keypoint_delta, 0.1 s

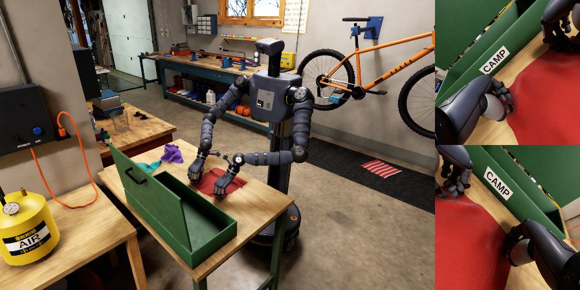R -138 913 1282, -3 100 -5, -55 -5 -83, 5, tips 16 41 121, 21 60 124, 4 62 124, -12 60 121, -27 62 109. L -3 913 1154, -4 100 -3, 82 5 57, 7, tips 16 -39 122, 21 -60 124, 4 -62 124, -12 -59 121, -28 -62 109. Base. Camera 926, -1 46 89, 100 2 0

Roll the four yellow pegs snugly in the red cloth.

R499505500497499497503500506t501513495i500493498m500496499r500499500l500500500 L500507499495499495507500503t501489496i500506498m500504499r500500500l500500500 B500500500
